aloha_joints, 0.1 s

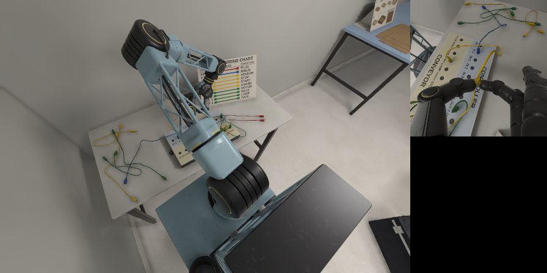R joints -3 65 -54 102 -114 -92 88, 581 -201 175, -11 63 -77, 99 17 0, 6, tips 0 -17 157, 30 101 174, 0 12 160, -30 94 176. Torso joints 633. Base. Head -37 58. Camera -5 161 970, 43 -32 -85, -60 -80 0
[-0.061, 1.142, -0.944, 1.781, -1.984, -1.604, 1.534, 0.04, 0.000, -0.017, 0.157, 0.030, 0.101, 0.174, 0.000, 0.012, 0.160, -0.030, 0.094, 0.176, 0.633, 0.000, 0.000, 0.000, -0.646, 1.009]

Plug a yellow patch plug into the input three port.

[-0.073, 1.119, -0.902, 1.907, -1.943, -1.617, 1.519, 0.00, 0.000, -0.003, 0.149, 0.030, 0.101, 0.174, 0.000, -0.009, 0.146, -0.030, 0.094, 0.176, 0.633, 0.000, 0.000, 0.000, -0.645, 1.009]
